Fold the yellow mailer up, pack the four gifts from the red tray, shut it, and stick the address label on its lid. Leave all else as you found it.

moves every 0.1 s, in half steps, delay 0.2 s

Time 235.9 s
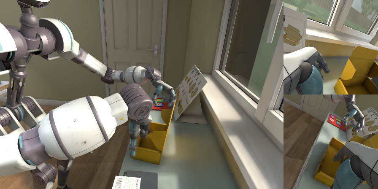C523 R500612386498600493532507594085t522486652i522630653m509554593e397580320 L528608462473562426407505538038t522482644i522402645m509446593e431603581

R478480482508534494500 L473500561522528479500
R480478481506536492500 L475498562524528481500
R481480482506538492500e439490468 L478500562524528481500
R483478483506538492500 L478500562522526479500
R483478483508536491500 L480506562522526479500
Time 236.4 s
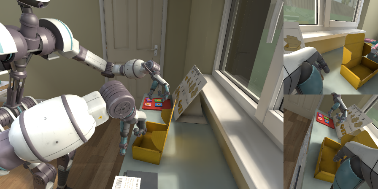C523 R494607382502600498555501584085t522486652i522629653m509554593e385580313 L521608479472580446420512559038t522483643i522402645m509446593e429593593

R481476482508536491500 L480510562523526478500
R482478480506536492500 L479514560525528479500
R487476481506536492500 L477518559524528481500
R491474485506536492500 L480522559524526481500
R495472488508538491500 L480528562522526479500
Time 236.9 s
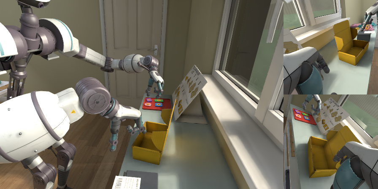C523 R490600377509600502579492561085t522486652i522629653m509554593e371577307 L516610496479593469438512578038t522483643i522402645m509446593e426584602

R498472493508538491500 L482530560522526479500
R499472494506536492500 L482532560522526479500
R501470496506536492500 L482536560525526479500
R504470495504534493500 L483534556522524482500
R503482500502522494500 L488522534515516489500
